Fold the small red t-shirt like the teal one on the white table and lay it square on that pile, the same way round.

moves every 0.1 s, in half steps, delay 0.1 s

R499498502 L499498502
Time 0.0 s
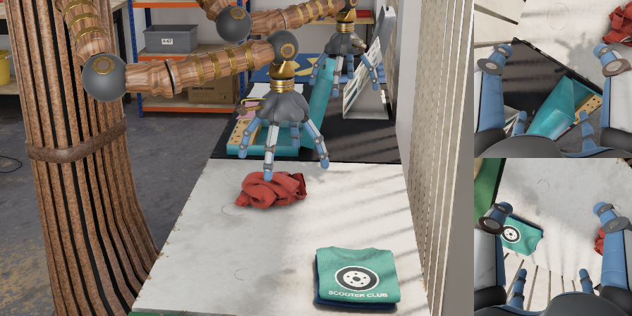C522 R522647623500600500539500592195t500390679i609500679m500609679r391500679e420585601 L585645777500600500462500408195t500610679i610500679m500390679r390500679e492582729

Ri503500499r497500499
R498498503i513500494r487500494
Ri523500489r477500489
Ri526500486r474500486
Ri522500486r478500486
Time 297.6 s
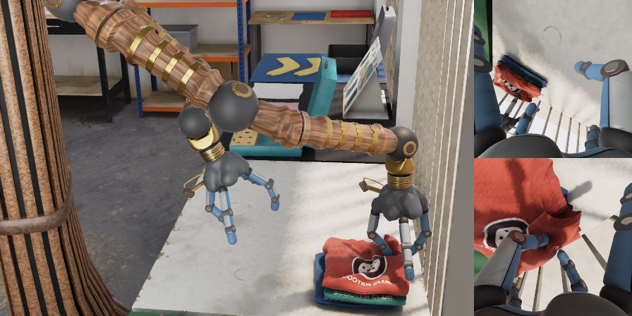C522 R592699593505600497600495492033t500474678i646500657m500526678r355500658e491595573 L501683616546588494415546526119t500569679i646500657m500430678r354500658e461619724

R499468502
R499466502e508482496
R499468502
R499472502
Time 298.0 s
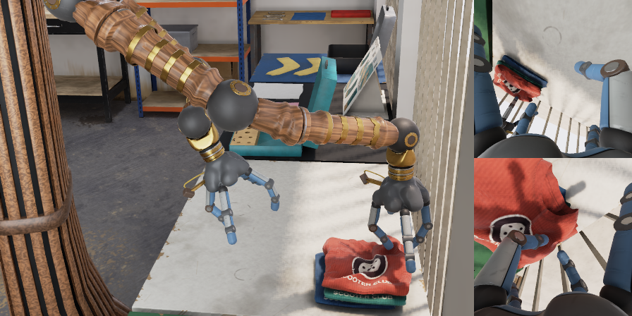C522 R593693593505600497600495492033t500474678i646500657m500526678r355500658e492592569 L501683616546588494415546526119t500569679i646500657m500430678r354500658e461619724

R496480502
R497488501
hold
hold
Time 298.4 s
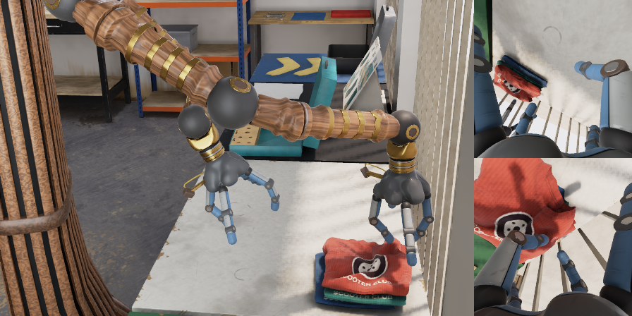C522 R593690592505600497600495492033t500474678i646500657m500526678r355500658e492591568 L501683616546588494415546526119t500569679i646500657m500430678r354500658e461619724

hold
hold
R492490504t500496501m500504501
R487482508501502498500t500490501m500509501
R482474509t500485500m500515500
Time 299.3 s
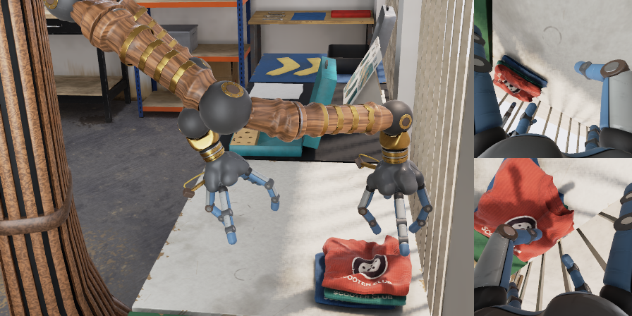C522 R588682595507600498599493490076t500451679i646500657m500547679r355500658e486592560 L501683616546588494415546526119t500569679i646500657m500430678r354500658e461619724

R475468512502504501500t500482500m500519500e492492483
R472470510502504501500t500482500m500519500
R468474512500504500500t500482500m500519500
R466476511500504500500t500483500m500518500
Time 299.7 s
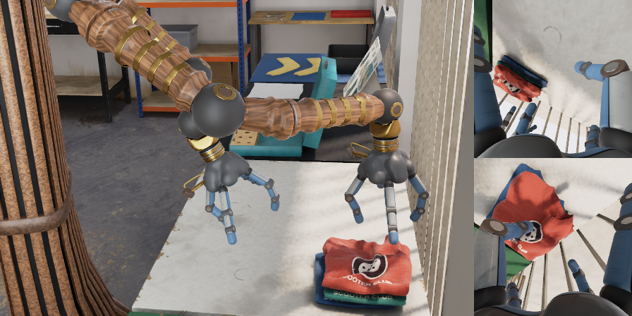C522 R583676597507600499599493488121t500429679i646500657m500570679r355500658e482592554 L501683616546588494415546526119t500569679i646500657m500430678r354500658e461619724

R466476511
R467474509502504501500
R468476512
R473482511500502500500
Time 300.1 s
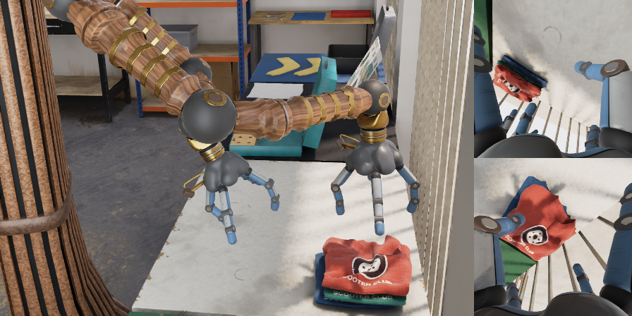C522 R576671599508600499599492485149t500415679i646500657m500584679r355500658e478593550 L501683616546588494415546526119t500569679i646500657m500430678r354500658e461619724

R480486508500502500500
hold
R496496502
hold
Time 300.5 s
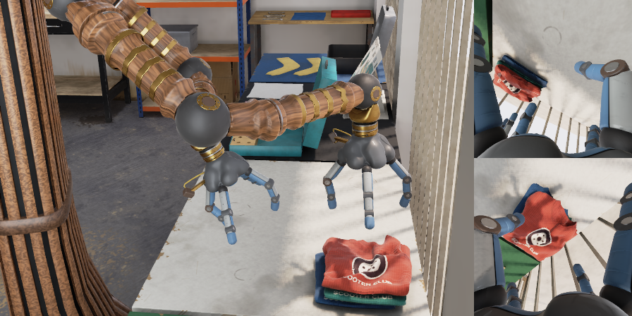C522 R573669600508600499598492484150t500415679i646500657m500584679r355500658e477593549 L501683616546588494415546526119t500569679i646500657m500430678r354500658e461619724

hold
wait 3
R499498502
hold
hold
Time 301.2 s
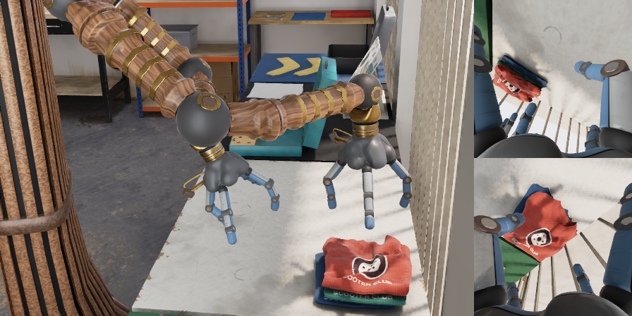C522 R573669600507600499598493484150t500415679i646500657m500584679r355500658e477593549 L501683616546588494415546526119t500569679i646500657m500430678r354500658e461619724

hold
R498502499501500503500t500495500m500505500e513490506
R499506497500500507500t500489500m500511500
R501512496499500509500t500485500m500516500
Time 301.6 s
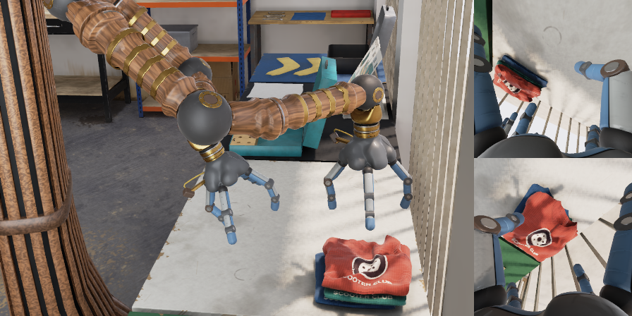C522 R573670600505600499599495484159t500410679i646500657m500589679r355500658e479592550 L501683616546588494415546526119t500569679i646500657m500430678r354500658e461619724

R502518494499498512500t500485500m500518500
R502518494499498512500t500489500m500515499
R502516494499498512500t500492500
R502518494499498512500t500493500m500504500
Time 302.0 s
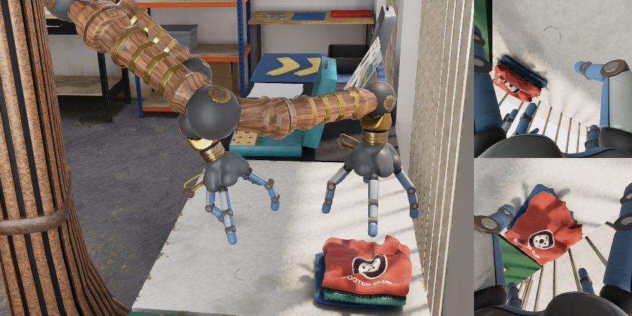C522 R574675598496600499599504485195t500394679i646500657m500608679r355500658e483591554 L501683616546588494415546526119t500569679i646500657m500430678r354500658e461619724

R503518492499498512500t500497499
R502518494499500512500
R502516494499500512500
R502518494499498512500
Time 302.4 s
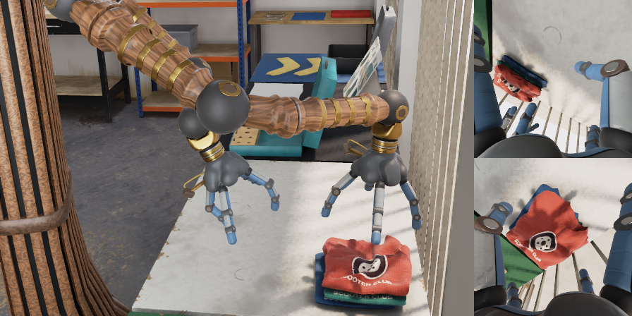C522 R574679596486599499598514486195t500391678i646500657m500610679r355500658e488590561 L501683616546588494415546526119t500569679i646500657m500430678r354500658e461619724

R502518494499498509500
R502518494498498511500
R502516494499498512500
R501512496499500509500
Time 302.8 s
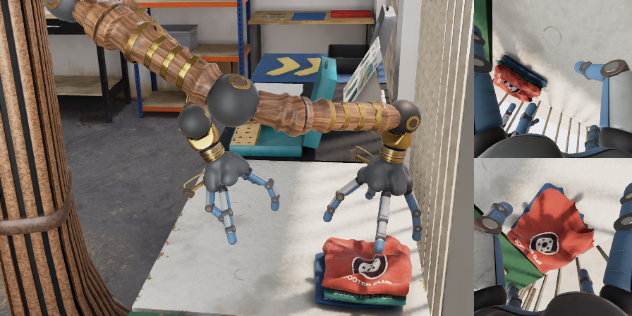C522 R575684594477597498597522487195t500391678i646500657m500610679r355500658e493589569 L501683616546588494415546526119t500569679i646500657m500430678r354500658e461619724

R497508498499500504500
R497504501
R497500501500500500500
hold
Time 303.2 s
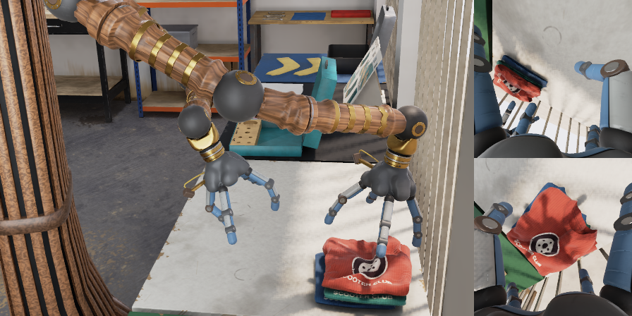C522 R576685594475597498596525487195t500391678i646500657m500610679r355500658e495589572 L501683616546588494415546526119t500569679i646500657m500430678r354500658e461619724

R496496502
R496498502
R496506502
R497514501
R497524501
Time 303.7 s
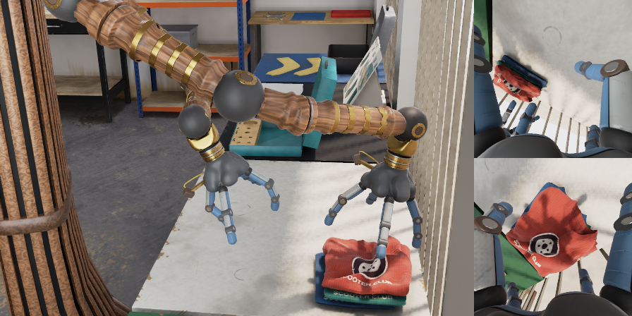C522 R576688594475597498596525487195t500391678i646500657m500610679r355500658e495589573 L501683616546588494415546526119t500569679i646500657m500430678r354500658e461619724

R496532502
R496536502
R497536501
R496536502
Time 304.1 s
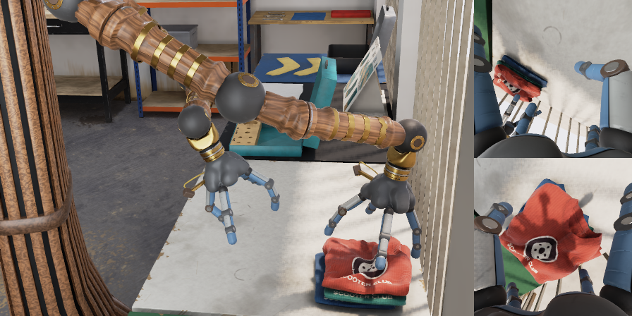C522 R576695594475597498596525487195t500391678i646500657m500610679r355500658e496592579 L501683616546588494415546526119t500569679i646500657m500430678r354500658e461619724

R495534504
R496526502
R497518501
hold
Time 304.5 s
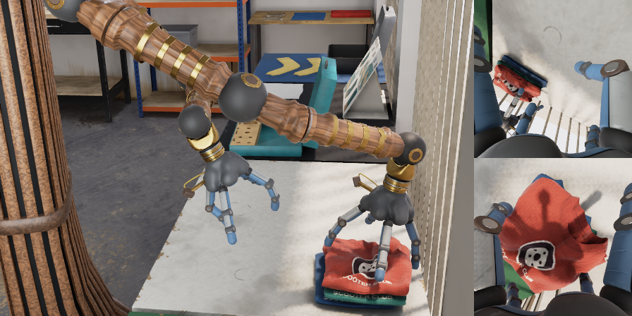C522 R576702594474597498596525487195t500391678i646500657m500610679r355500658e497594585 L501683616546588494415546526119t500569679i646500657m500430678r354500658e461619724

R494498501
R494496501
hold
hold
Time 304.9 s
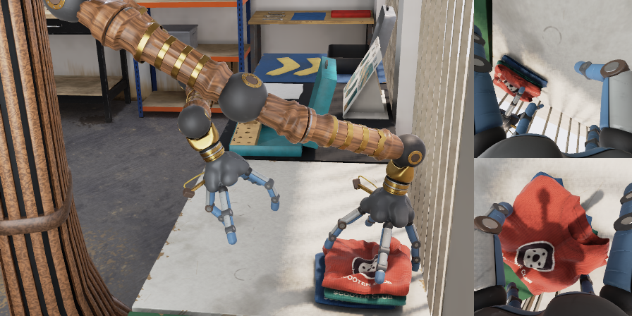C522 R576703594475597498596525487195t500391678i646500657m500610679r355500658e497594585 L501683616546588494415546526119t500569679i646500657m500430678r354500658e461619724

hold
hold
R494494501
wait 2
R493496503
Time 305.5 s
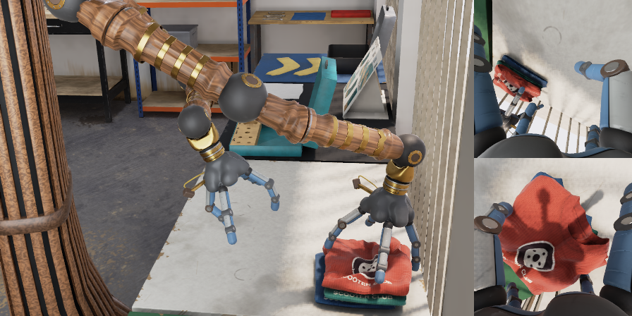C522 R576703594475597498596525487195t500391678i646500657m500610679r355500658e497594584 L501683616546588494415546526119t500569679i646500657m500430678r354500658e461619724

hold
hold
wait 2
R493496503
R491496503
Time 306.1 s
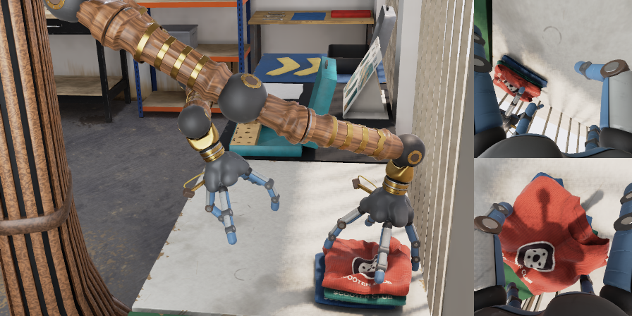C522 R575703594475597498596525487195t500391678i646500657m500610679r355500658e496594584 L501683616546588494415546526119t500569679i646500657m500430678r354500658e461619724

R486496503
R484496502e502498497
R483496503
R486496503
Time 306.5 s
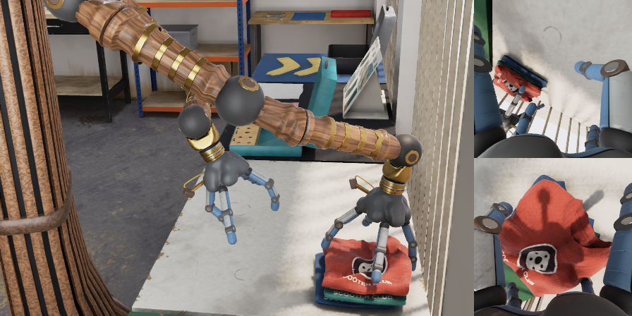C522 R573702594475597498596524487195t500391678i646500657m500610679r355500658e495594580 L501683616546588494415546526119t500569679i646500657m500430678r354500658e461619724

R485496504
R483496503
R483498503
R484498502m500498500
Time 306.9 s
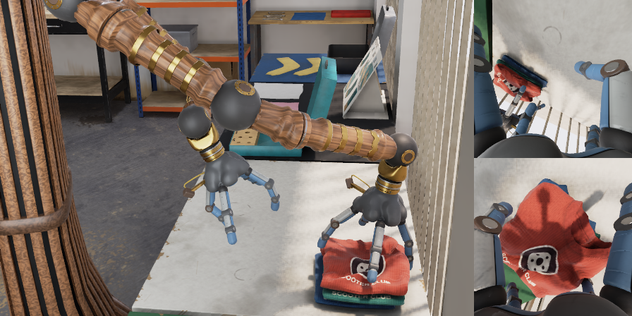C522 R571702595475597498596524487195t500391678i646500657m500611679r355500658e492596576 L501683616546588494415546526119t500569679i646500657m500430678r354500658e461619724

R486496503
R486496503
R486496503
hold
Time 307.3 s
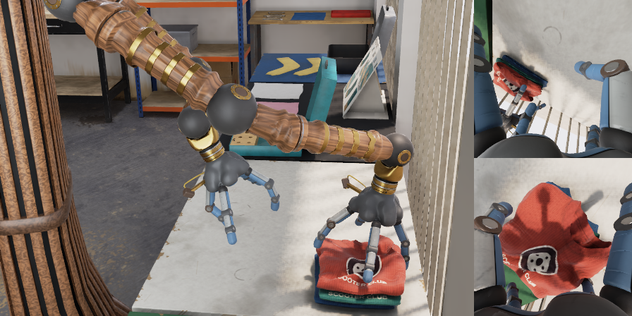C522 R568702595475597498596525487195t500391678i646500657m500610678r355500658e490597573 L501683616546588494415546526119t500569679i646500657m500430678r354500658e461619724

R493496503
Rm500498501
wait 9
Rm499499501
hold
hold
R497498501
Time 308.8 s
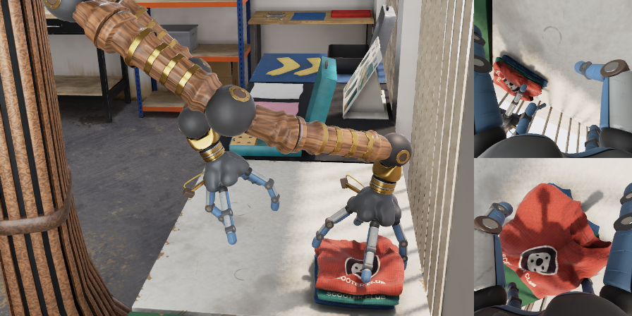C522 R568702595475597498596525487195t500391678i646500657m500610679r355500658e490597573 L501683616546588494415546526119t500569679i646500657m500430678r354500658e461619724

hold
hold
hold
Rm500499500
hold
Rm501499500
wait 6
Rm501500500
Rm501500500
Rm500500501
Rm499500500
hold
hold
hold
hold
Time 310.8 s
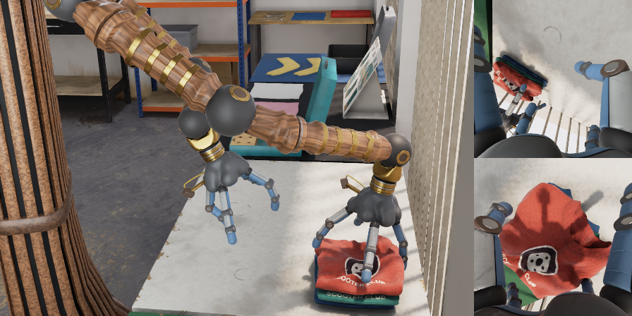C522 R568702595475597498596525487195t500391678i646500657m500610679r355500658e490597573 L501683616546588494415546526119t500569679i646500657m500430678r354500658e461619724

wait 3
R506492502
R514488500
R517478500
R516468498
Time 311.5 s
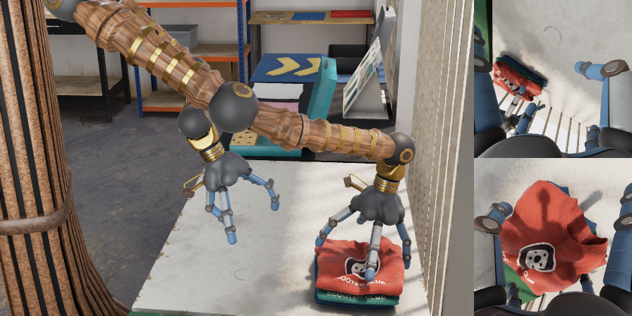C522 R571700594475597498596525487195t500391678i646500657m500610679r355500658e492595575 L501683616546588494415546526119t500569679i646500657m500430678r354500658e461619724

R510458499
R503452499
R500450500e509476490
R499452502e509476490
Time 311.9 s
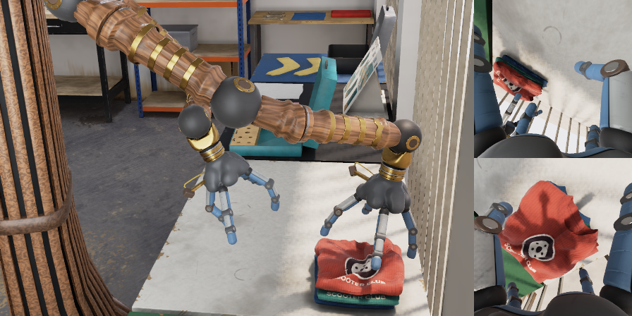C522 R573691594475597498596524487195t500391678i646500657m500610679r355500658e493591572 L501683616546588494415546526119t500569679i646500657m500430678r354500658e461619724

R497452505499500497500
R492452512501502491500
R488454514503502488500
R487456513502502487500
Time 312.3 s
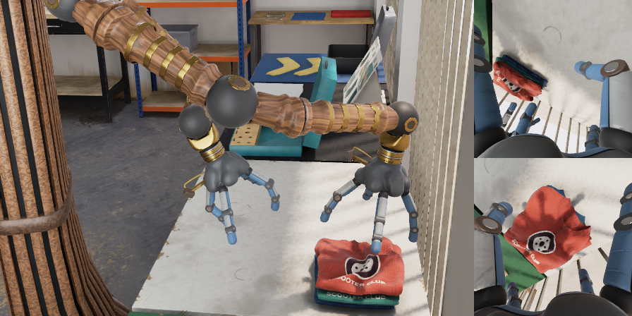C522 R573681596481598499597519487195t500391678i646500657m500610679r355500658e489590563 L501683616546588494415546526119t500569679i646500657m500430678r354500658e461619724

R487454513502502487500
R487454515502502487500
R489454517503502485500e478498468
R489456517505502486500e480496469
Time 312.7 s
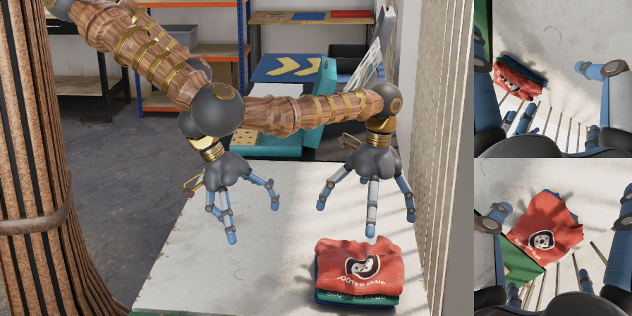C522 R571672599492600500599508485195t500391678i646500657m500610679r355500658e482591554 L501683616546588494415546526119t500569679i646500657m500430678r354500658e461619724

R487454515503502488500
R487456515502502487500
R491464513502502489500
R493476510503502492500
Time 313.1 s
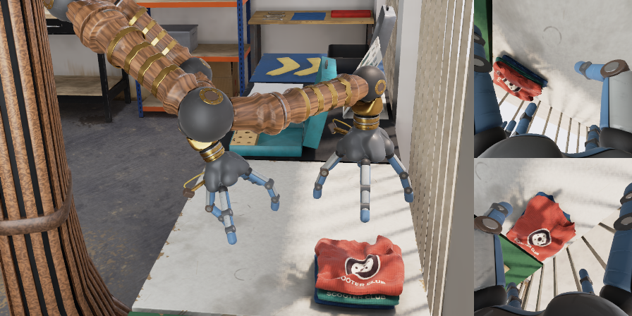C522 R569663602502600502599498484195t500391678i646500657m500610679r355500658e478591548 L501683616546588494415546526119t500569679i646500657m500430678r354500658e461619724

R496486507
hold
hold
hold
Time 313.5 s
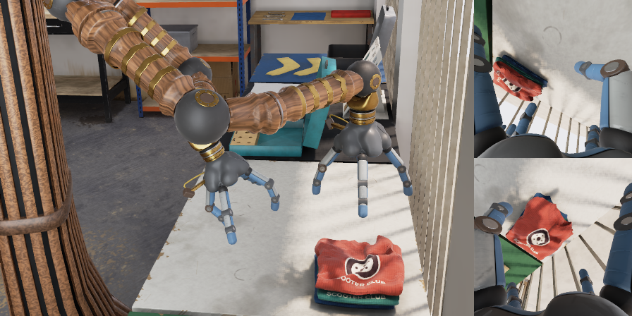C522 R569661602504600503599497483195t500391678i646500657m500610679r355500658e477591547 L501683616546588494415546526119t500569679i646500657m500430678r354500658e461619724

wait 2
R499498502
hold
R499498502
hold
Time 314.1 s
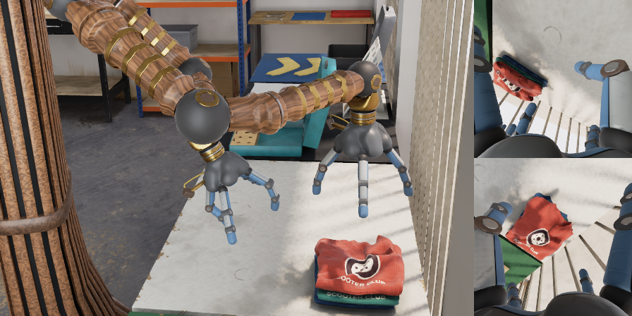C522 R569662602504600503599497483195t500391678i646500657m500610679r355500658e477591547 L501683616546588494415546526119t500569679i646500657m500430678r354500658e461619724

hold
R487494501498500499500 L495494514t500503500m500497500
R477488502499500497500 L492488526501500503500t500509500m500492500
R466482501499500497500 L489482541499500504500t500514500m500487500
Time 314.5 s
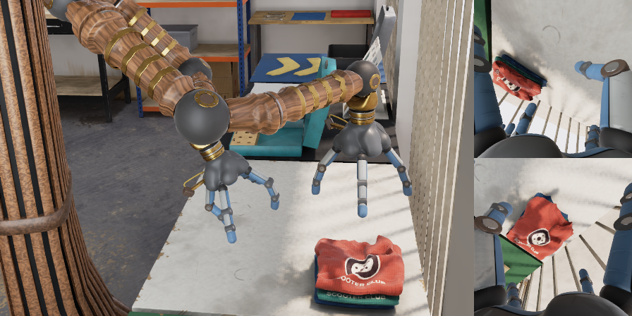C522 R568661602505600503599496483195t500391678i646500657m500610679r355500658e475592546 L500682618545589494415545526125t500573679i646500657m500428679r354500658e460619727

R457478503499500497500e478500478 L489478553501500506500t500517500m500483500
R454478503499500497500e477498477 L488478557501500506500t500517500m500482500e500500546
R456478501 L489480555501498506500t500519500m500481500e500498543
R456478501499500497500 L489478555503498507500t500516500m500481500e498500542
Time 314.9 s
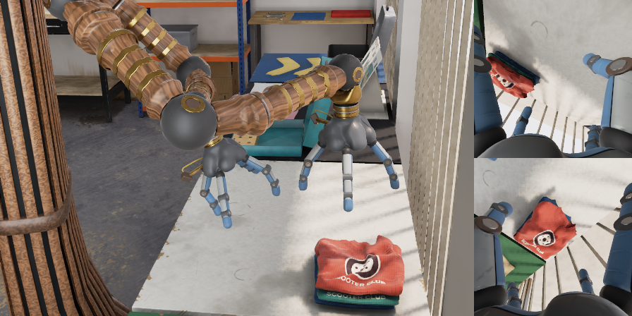C522 R559656602507600502598493483195t500391678i646500657m500610679r355500658e469592540 L498677630542591494413542526168t500594679i646500657m500407679r354500658e459620738

R456478501 L486478556503500507500t500513501m500483500e495500543
R454478503 L486478556503500507500t500508500e494500544
R454478503501500498500 L488478557503498507500t500507499m500496500e493500543
R456478501499500497500 L488480557503498507500t500503499e494500542
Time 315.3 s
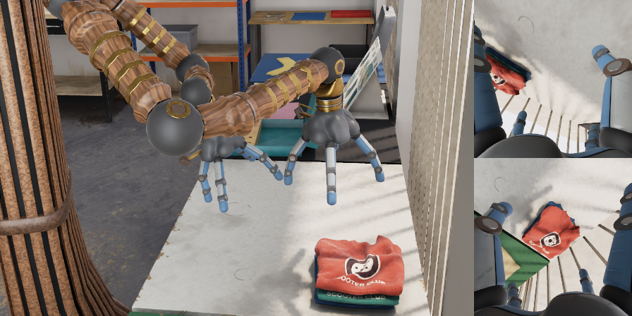C522 R549652602510600502598491483195t500391678i646500657m500610679r355500658e462593535 L495673642538592495411538526195t500609679i646500657m500390679r354500658e457621748

R457478503 L489480553501500506500e494498542
R464482503 L490482544501500506500e495496533
R474486502500500500500 L492488533
R484492502 L495494518
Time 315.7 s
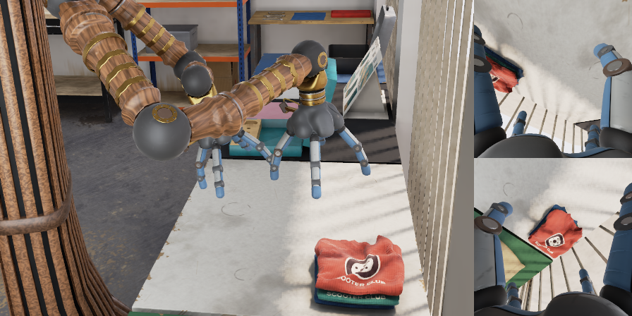C522 R542648602511599502598490483195t500391678i646500657m500610679r355500658e458593532 L493669651535594495410535526195t500610679i646500657m500390679r354500658e455621756

hold
hold
hold
L499498502
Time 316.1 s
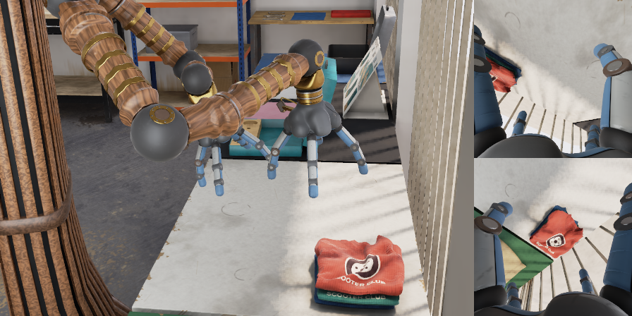C522 R542648602510599502598490483195t500391678i646500657m500610679r355500658e458594532 L493669651534594495410534526195t500610679i646500657m500390679r354500658e455621756

hold
hold
hold
hold
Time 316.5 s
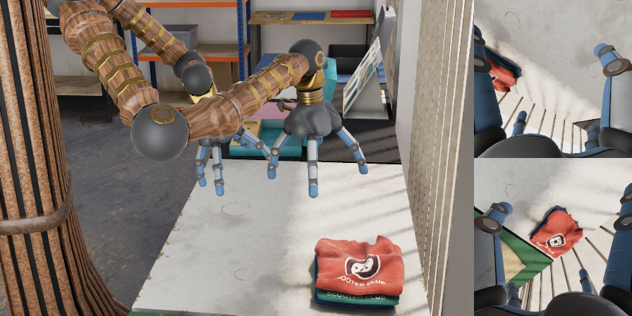C522 R542648602510599502598490483195t500391678i646500657m500610679r355500658e458594532 L493669651534594495410534526195t500610679i646500657m500390679r354500658e455621756

hold
hold
hold
hold
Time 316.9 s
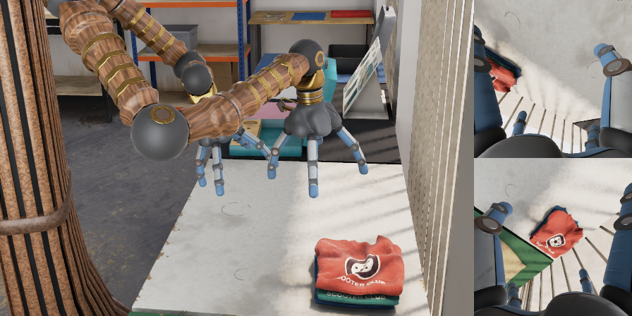C522 R542648602510599502598490483195t500391678i646500657m500610679r355500658e458594532 L493669651534594495410534526195t500610679i646500657m500390679r354500658e455621756

done
